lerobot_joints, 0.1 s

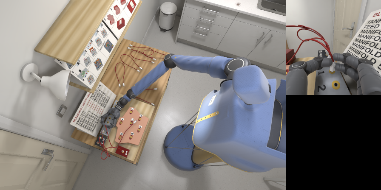R joints 49 21 -89 73 3 21 142, 820 242 915, 25 96 -14, 97 -26 -1, 1, tips 0 -14 157, 15 6 160, -15 13 161. Torso joints 916. Base. Camera 389 439 2438, 14 -35 -93, -93 -37 0
{"j1.pos": 49.3, "j2.pos": 20.6, "j3.pos": -89.1, "j4.pos": 73.1, "j5.pos": 2.9, "j6.pos": 21.0, "j7.pos": 142.2, "grip.pos": 1, "thumb_x.pos": 0.0, "thumb_y.pos": -13.6, "thumb_z.pos": 156.7, "index_x.pos": 15.2, "index_y.pos": 6.5, "index_z.pos": 160.1, "middle_x.pos": -15.2, "middle_y.pos": 13.4, "middle_z.pos": 160.6, "t1.pos": 915.8, "forward.pos": 0.0, "left.pos": 0.0, "turn_left.pos": 0.0}

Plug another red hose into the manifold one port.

{"j1.pos": 48.6, "j2.pos": 20.0, "j3.pos": -88.9, "j4.pos": 71.7, "j5.pos": 3.2, "j6.pos": 22.2, "j7.pos": 142.1, "grip.pos": 0, "thumb_x.pos": 0.0, "thumb_y.pos": -3.7, "thumb_z.pos": 151.5, "index_x.pos": 15.2, "index_y.pos": -1.0, "index_z.pos": 154.7, "middle_x.pos": -15.2, "middle_y.pos": 2.2, "middle_z.pos": 154.9, "t1.pos": 915.4, "forward.pos": -0.1, "left.pos": 0.1, "turn_left.pos": 0.0}
